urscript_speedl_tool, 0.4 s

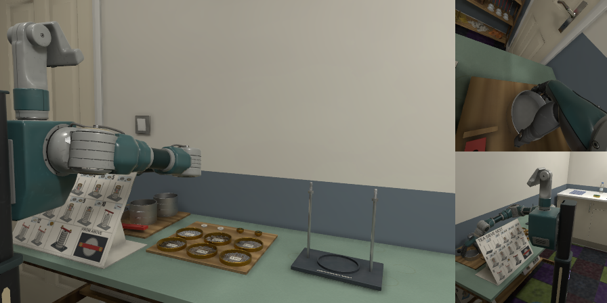R -467 378 1282, -1 100 0, -56 -1 83, 96, tips 15 -11 123, 21 106 124, 4 104 126, -13 101 122, -27 100 104. Base. Camera 416, 0 10 100, 100 -2 0

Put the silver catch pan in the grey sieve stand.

speedl(in_tool([-0.001, -0.004, -0.094, 0.00, 0.00, 0.00]), a=5)
rq_move(26)
set_thumb([0.000, 0.000, 0.000])
set_index([0.000, 0.000, 0.000])
set_middle([0.000, 0.000, 0.000])
set_ring([0.000, 0.000, 0.000])
set_little([0.000, 0.000, 0.000])
set_base([0.000, 0.000, 0.000])
